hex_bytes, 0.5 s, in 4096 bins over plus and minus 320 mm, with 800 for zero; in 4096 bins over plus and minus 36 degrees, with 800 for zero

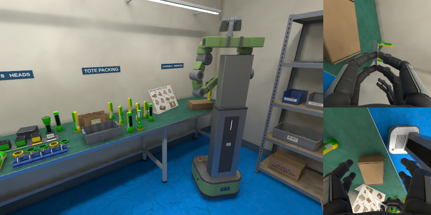R 736 393 1921, -24 97 -4, 15 0 -99, 111, tips 18 -64 147, 18 63 147, -18 63 147, -18 -64 147. L 563 362 1874, -13 50 86, -6 -87 50, 0, tips 19 7 145, 18 -5 144, -18 -6 144, -18 5 144. Base. Camera 654, 0 32 95, 100 1 0

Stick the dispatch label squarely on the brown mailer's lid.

7F47F381080580181C1DF80080080080080080080080080080080080087F6AE92E8DD84D7D5FF68008008008008008008008008008008008007FF803801
